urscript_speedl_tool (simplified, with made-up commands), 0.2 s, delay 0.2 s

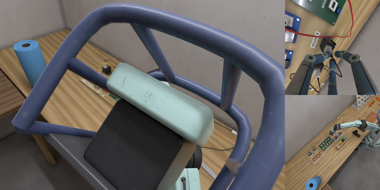R 149 715 721, 26 89 37, 65 -44 62, 14, tips 0 -13 147, 13 8 147, -14 8 147. Base. Camera 1679, 3 69 73, 100 -4 0

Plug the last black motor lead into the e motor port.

speedl(in_tool([-0.004, -0.012, 0.009, 0.00, 0.00, 0.00]), a=5)
rq_move(248)
set_thumb([0.000, 0.000, 0.000])
set_index([-0.012, -0.008, 0.001])
set_middle([0.014, -0.005, 0.000])
set_base([0.000, 0.000, 0.00])
